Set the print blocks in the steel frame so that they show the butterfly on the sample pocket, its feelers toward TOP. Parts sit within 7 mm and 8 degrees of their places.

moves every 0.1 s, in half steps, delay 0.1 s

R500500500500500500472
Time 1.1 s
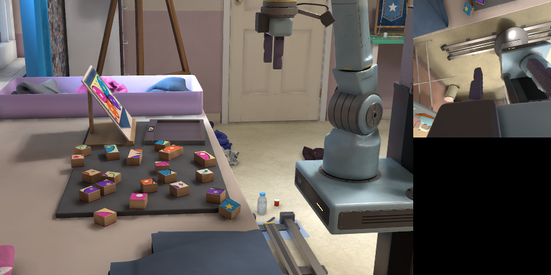C517 R532551516500600500488500599072e578495583

R497506506500498500500
R490516519500494500500
R482526534500488500500
R474536548500482500500
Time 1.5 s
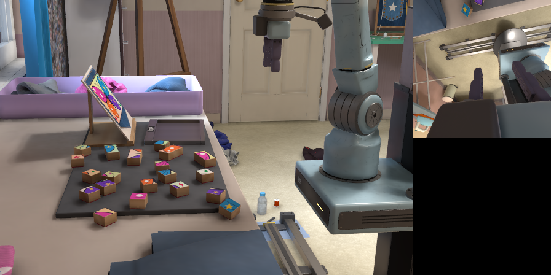C517 R530554520500600500483500599044e578495585

R471542556500480500500
R471544556500482500500
R476538547500484500500
R480528537500486500500
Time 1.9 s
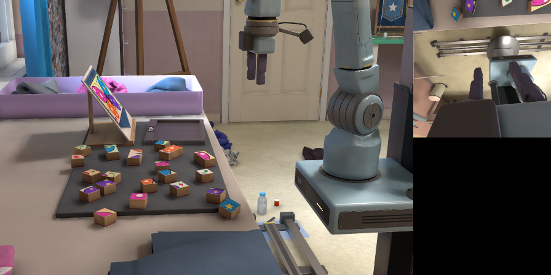C517 R524563531501600500470500595044e579494589

R489516524
hold
hold
R500500500
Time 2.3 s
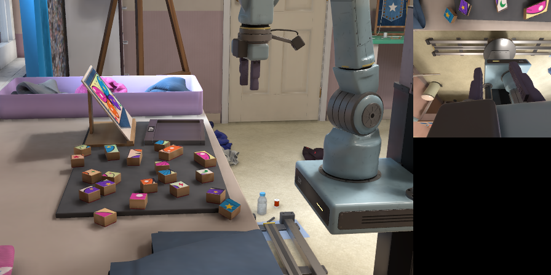C517 R523565535500600500467500594044e579494589

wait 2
R498502502
R491508511500512500500
R481518525500526500500
R467538542500544500500
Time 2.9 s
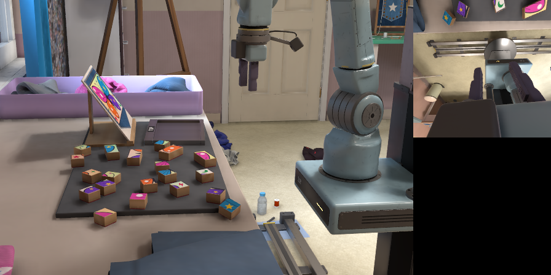C517 R521567537500600500476500597044e578494590

R456556556500558500500
R450570565500568500500
R448574569500572500500
R448578569500572500500
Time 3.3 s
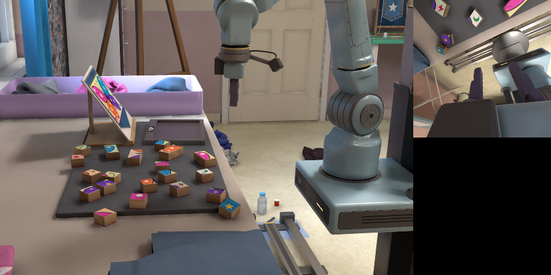C517 R511581550500600500523500597044e573495590

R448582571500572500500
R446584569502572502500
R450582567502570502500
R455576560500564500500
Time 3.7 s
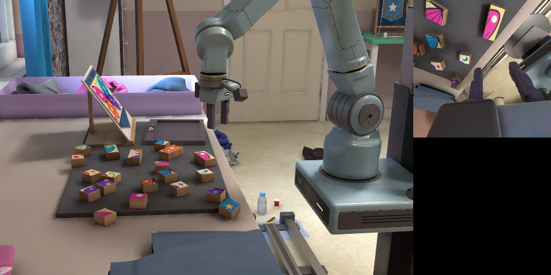C517 R499599565500600500570500571044e560499588

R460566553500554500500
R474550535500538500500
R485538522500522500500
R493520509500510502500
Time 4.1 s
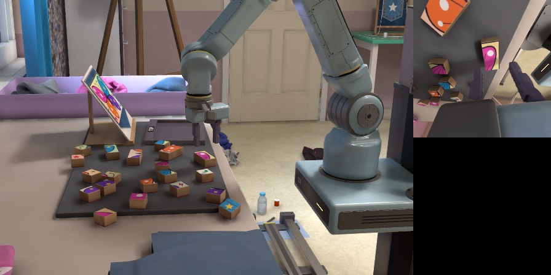C517 R493611574500600500588500547044e551504587

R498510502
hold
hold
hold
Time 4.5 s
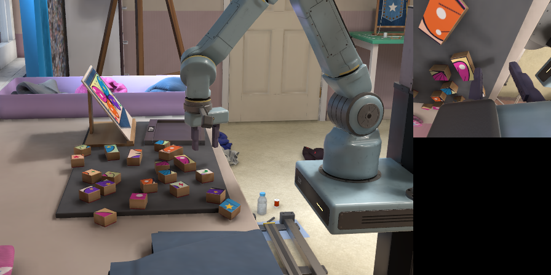C517 R493612574500600500589500546044e550504586

hold
hold
R491496493
R482492486
R469494478
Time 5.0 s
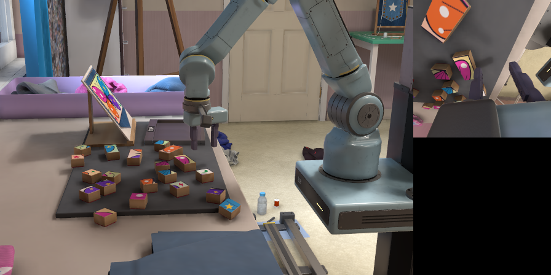C517 R491611572500600500589500546044e549505586

R460496471500502500500
R456498469
R463498474500502500500
R474502483
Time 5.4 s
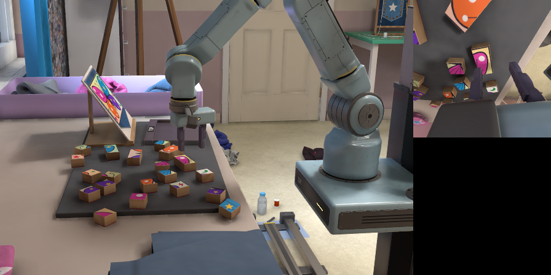C517 R482610566500600500589500545044e544508582

R487506490
hold
R498504498
hold
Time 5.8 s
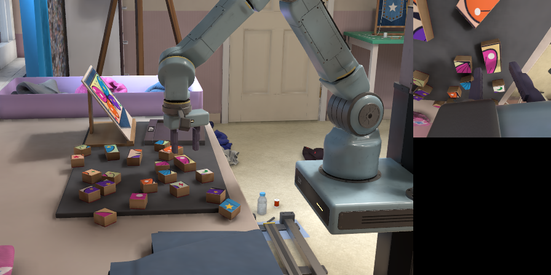C517 R481611565500600500590500545044e542510581

hold
hold
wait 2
R502514502
R502528504
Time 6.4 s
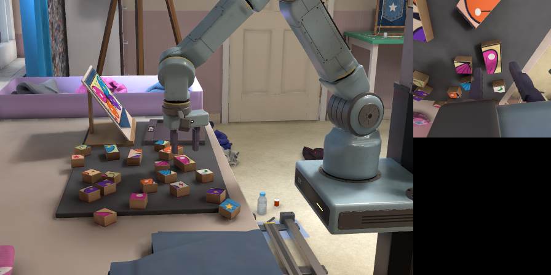C517 R481612565500600500590500545044e542510581

R502530502
R502524502
R502514500
R502506500500500498485
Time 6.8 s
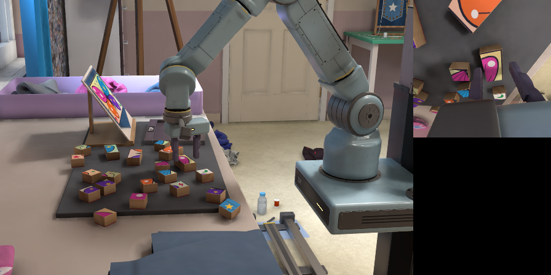C517 R481617566500600500590500544044e540512580

R502500500
R502500502500500500500
hold
R502500500500500500495
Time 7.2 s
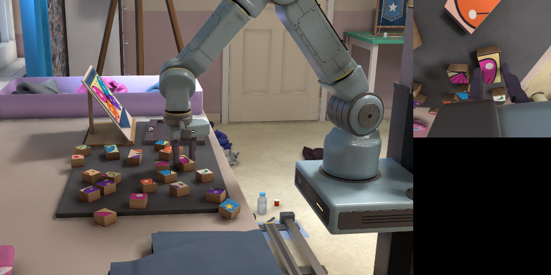C517 R482618566500600500590500544031e540512581

R500500500
hold
R500496500
R500478500
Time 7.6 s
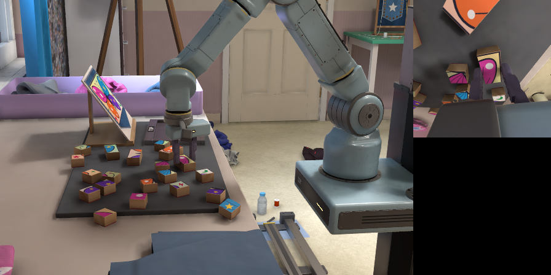C517 R482618566500600500590499544031e540512581

R500458502500498500500
R497450512500486500500
R495454525500468500500
R491466539500448500500
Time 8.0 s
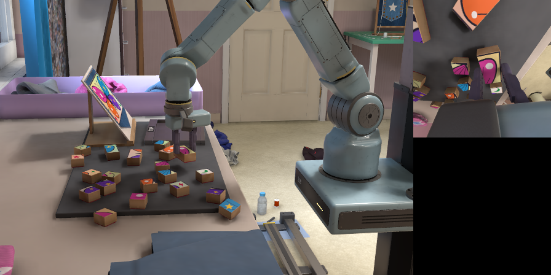C517 R481609568500600500586500551031e544508584

R488480552500432500500
R487490560500420500500
R488492564500414500500
R488494564500414500500
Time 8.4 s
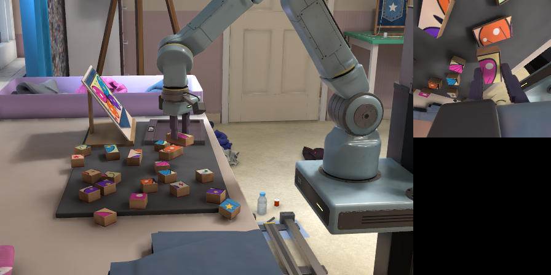C517 R479605579500600500548500588031e543507594

R486496564500414500500
R486496564500412500500
R486498566500412500500
R488500566500412502500
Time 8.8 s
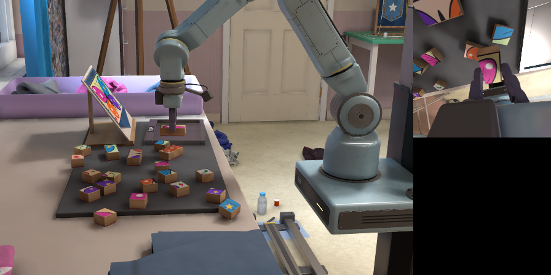C517 R476604593500600500485500599031e542507605

R488502564500412502500
R488504564500412500500
R486506566502412500500
R486506566500412500500
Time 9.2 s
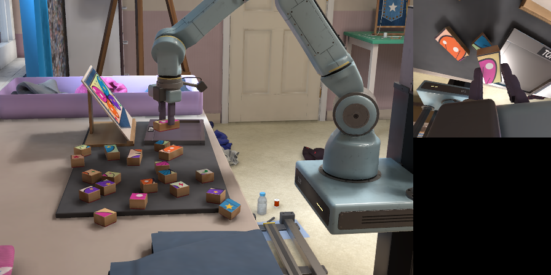C517 R473605607500600500428500569031e541509616

R488506564500414500500
R489510560500422500500
R490510548500434502500
R492512533500454502500
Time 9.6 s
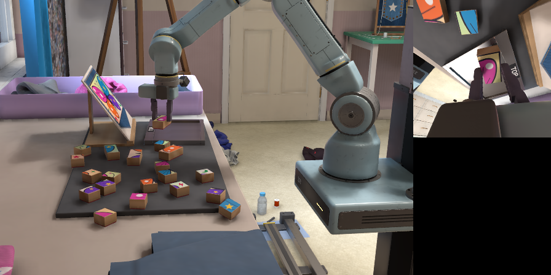C517 R471607620500600500401500516031e539513626

R496512519500472500500
R499510508
R500506504500496500500
R500502500
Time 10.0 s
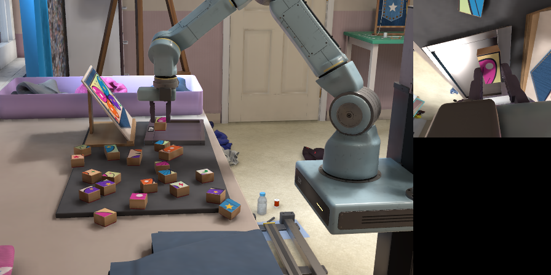C517 R470609624500600500400500498031e538514629

hold
hold
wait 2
R500512498
R498524498502502500500
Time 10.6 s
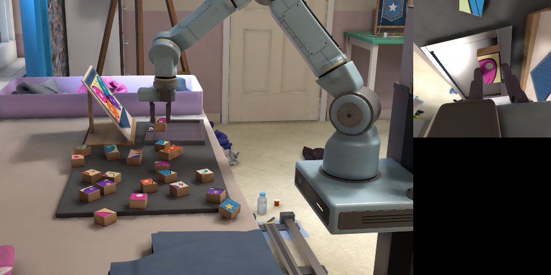C517 R470609624500600500400500497031e538514629

R498528498
R498524496
R498520496
R496516497
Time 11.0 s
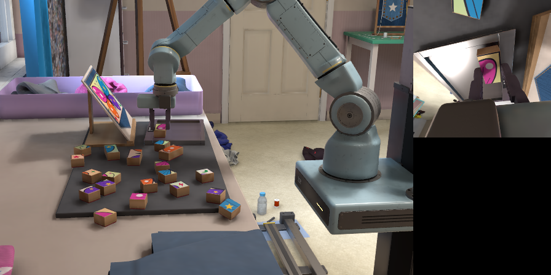C517 R470615623500600501400500498031e535517629

hold
R500504500
hold
R500500500
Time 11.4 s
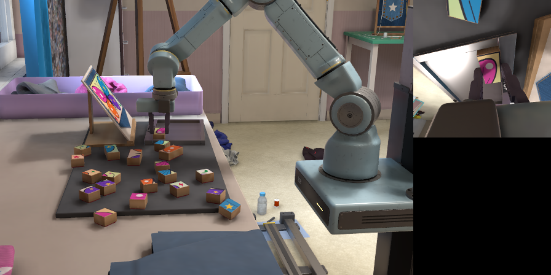C517 R469616623500600501400500498031e534517629

R500500500500500500510
R502500500500500500504
hold
hold
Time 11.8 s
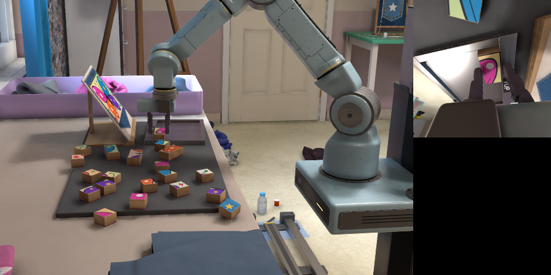C517 R469616623500600501400500498035e535517629

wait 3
R502484500
R501470496500502500509
R493464479500514500500e509488489
R484466454500530500500e499492472
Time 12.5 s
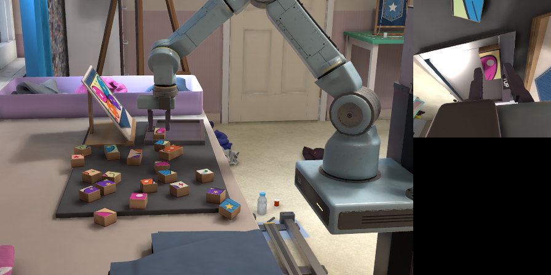C517 R470612622500600501400500500039e536515628

R474472423500550500500e486498449
R469480397500566500500
R463488380500576500500
R462494374500580500500
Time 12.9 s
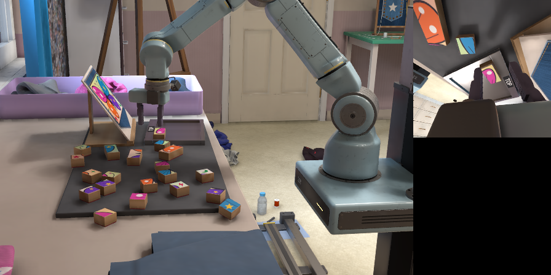C517 R464607604500600501408500540044e532516614

R462500372500580500500
R462502372500582500500
R462504372498582500500
R462508374498582500500
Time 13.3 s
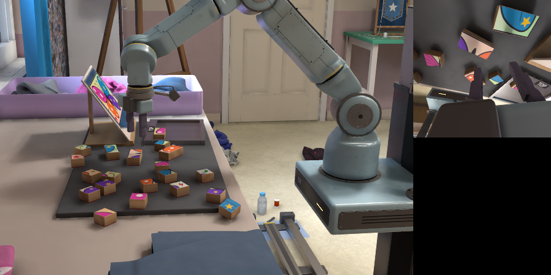C517 R455606576500600501447500585044e524522595

R460512372500584500500
R462514376500580500500
R466516387500572502500
R472516407500562502500
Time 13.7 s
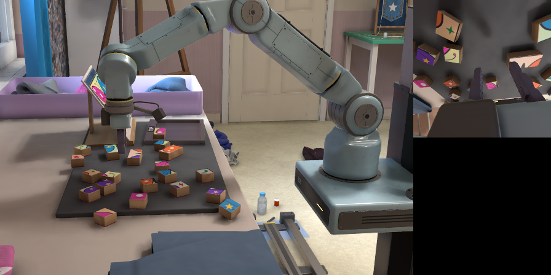C517 R447609549501600500505500600044e518534575

R480518434500544500500
R487520461498526500500
R494514485
R498506496500502500500
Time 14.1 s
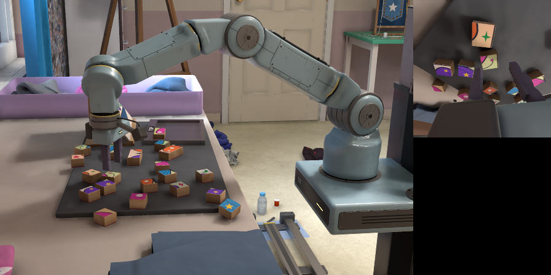C517 R443613537500600500533500594044e516542568

R500502500
hold
hold
hold
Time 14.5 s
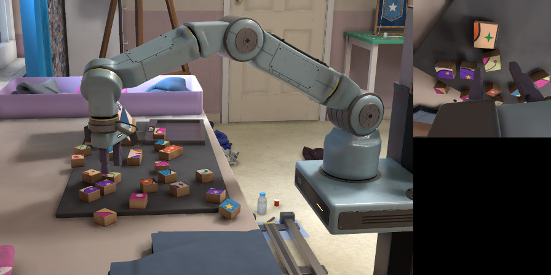C517 R443613536500600500533500594044e515542568

hold
R500516502
R500530502
R500524502
R502510502500500500485
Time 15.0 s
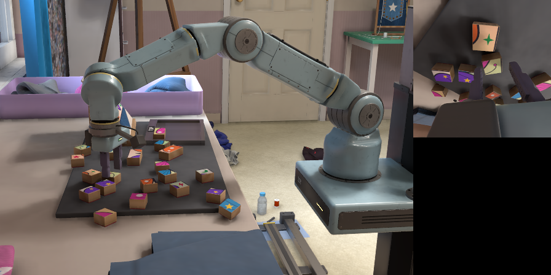C517 R443617537500600500533500594044e515544568

hold
R500500502
hold
R500500502500500500495
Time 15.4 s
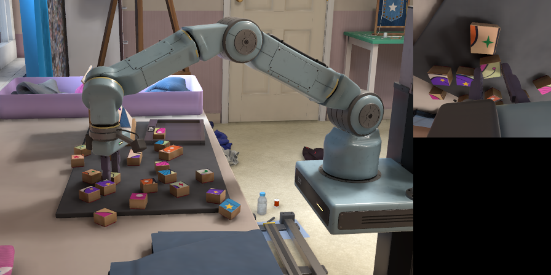C517 R443618537500600500533500594031e515543568

hold
hold
hold
hold
R500476500
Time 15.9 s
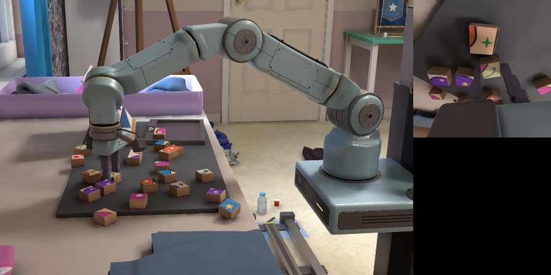C517 R443618537500600500533500594031e515543568

R500456504500498500500
R507448521500486500500
R512454547500474500500
R520464578500458500500
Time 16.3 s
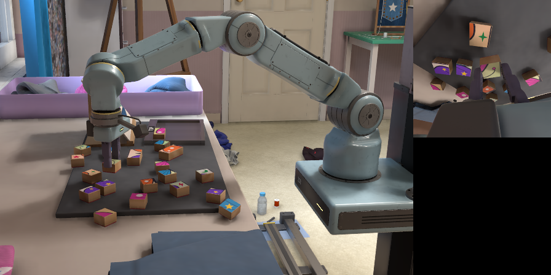C517 R445608542500600500524500597031e518537572

R526478600500444500500
R530486615500436500500
R533490623500432500500e526448594
R534494625500430498500
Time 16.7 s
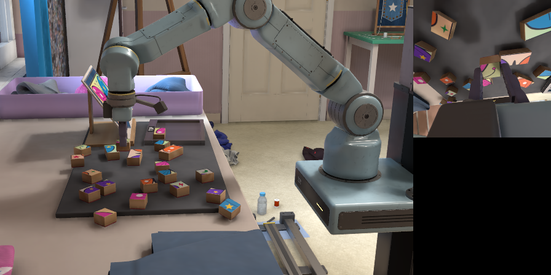C517 R451605566500600500478500598031e523524589

R534496627500428498500
R534498627500428500500
R531500623500430500500
R532502625502430500500
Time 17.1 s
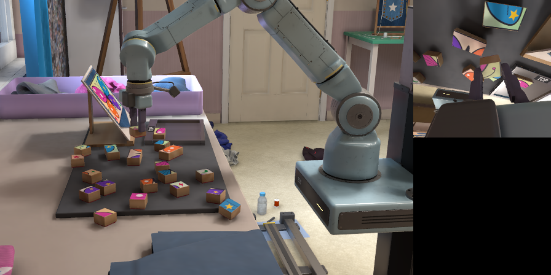C517 R458604593501600500431501573031e529517608

R534504625502430500500
R534506625500428500500
R532510625500430500500
R530512613500436500500
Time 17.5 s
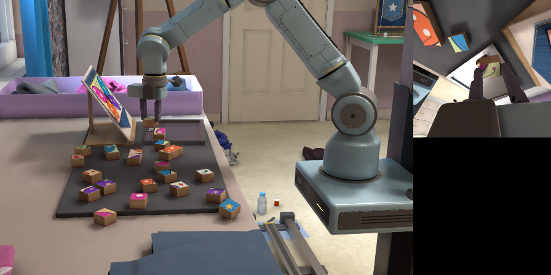C517 R465606620500600500404500528031e536515624

R526512594500446500500
R518516562500464500500
R509516537502478500500
R502512516
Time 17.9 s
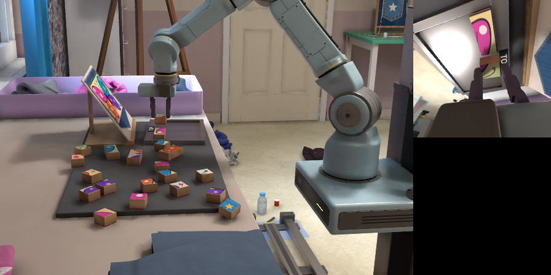C517 R470609635500600501400500499031e539516633

R501508506500498500500
hold
hold
hold
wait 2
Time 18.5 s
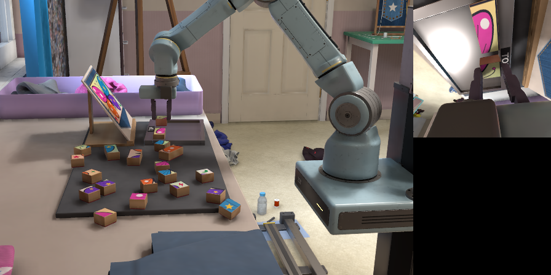C517 R470610636500600501400500498031e539516634

R500510500
R498518500
R498522498
R498522496
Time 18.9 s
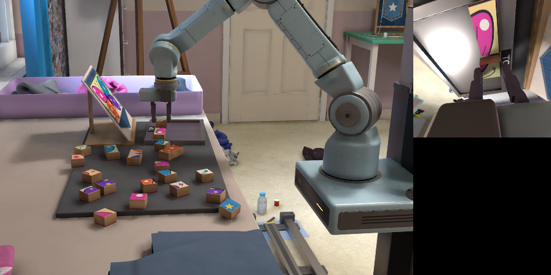C517 R469613636500600501400500498031e537517634

R498520496
R498518496
hold
hold
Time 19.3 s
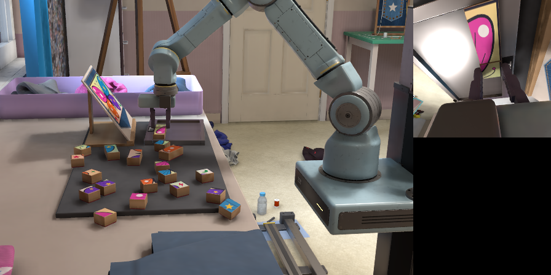C517 R469616635500600501400500498031e535519635

hold
R500500500500500500510
R502500502500500500504
hold
R500500500
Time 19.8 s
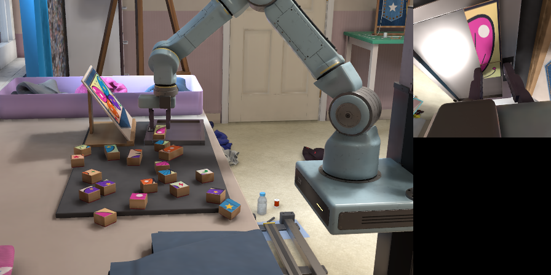C517 R469616635500600501400500498035e536519635

hold
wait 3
R502484500
R502468498500502500509
R496462480498514500500
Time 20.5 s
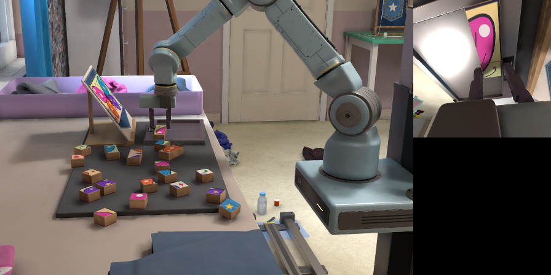C517 R469614635500600501400500498035e537517634

R487468459496530500500
R480476432494548501500
R473480411494566501500
R467488399492576503500
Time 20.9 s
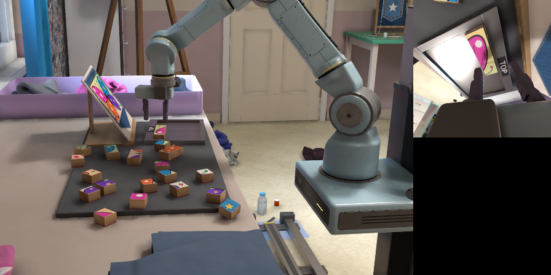C517 R466608624499600498403500526044e536515626

R465492394493582505500
R459496394493582505500
R451498397493582507500
R441500400495584509500
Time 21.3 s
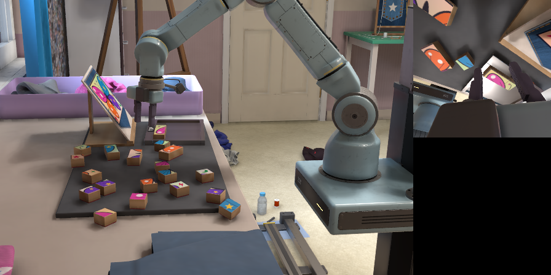C517 R458606602493600494435500576044e531516611

R434502409495584509500
R422506425497584508500
R408508441499582510500
R401510464499578510500
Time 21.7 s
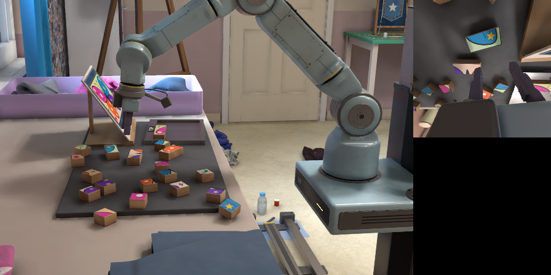C517 R442607584485599499492500600044e522525594

R404510492501574508500
R413512513503568508500
R422514520503560508500
R441514525501546506500
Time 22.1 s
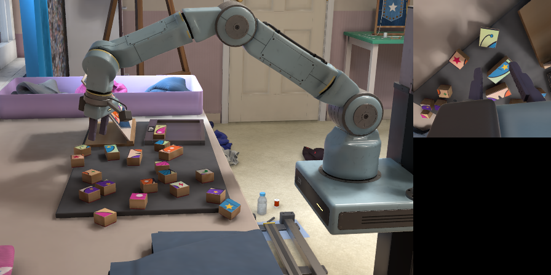C517 R422609582481598510544499590044e510543585

R460516519500532504500
R479514511502518502500
R493510505
R498506502500500502500
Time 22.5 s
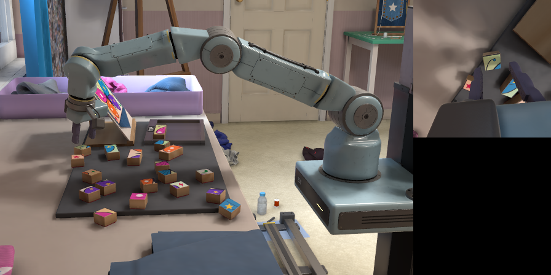C517 R415612586482597515562499578044e505553584

hold
hold
hold
hold
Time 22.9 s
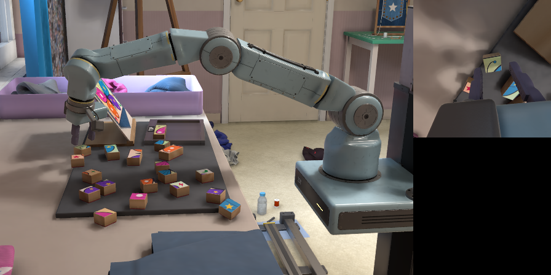C517 R415612586481597515562500579044e505552585

hold
R500516500500502500500
R500530500500504500500
R500524502
R502508502500502500485
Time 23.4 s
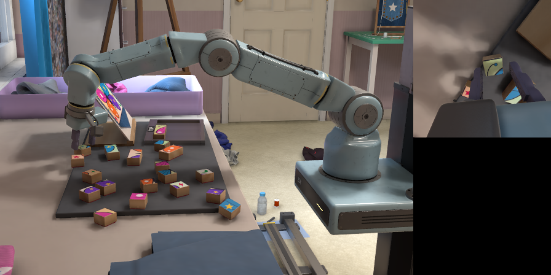C517 R415617586481597515563500578044e505554584

R502500502500500500500
hold
R500500502
R500500502500500500495
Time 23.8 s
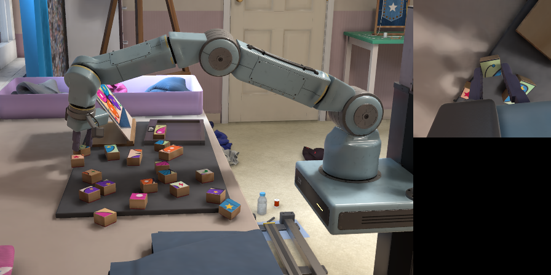C517 R415617586481597515563500578031e505553584

hold
hold
R500478500
R504456500
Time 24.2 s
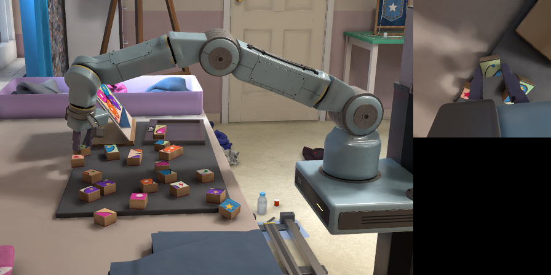C517 R415615586481597515563500578031e505553584

R522446499500494500500
R544454499500490498500
R561466505500486500500e552408512
R574480511500482500500
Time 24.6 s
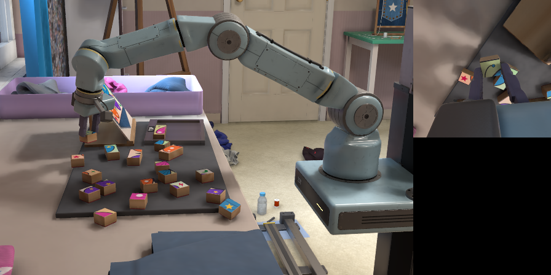C517 R423606587480597514558500582031e513538585

R583488522500478498500
R593490533500476498500
R599492550500474498500
R597494565502472500500
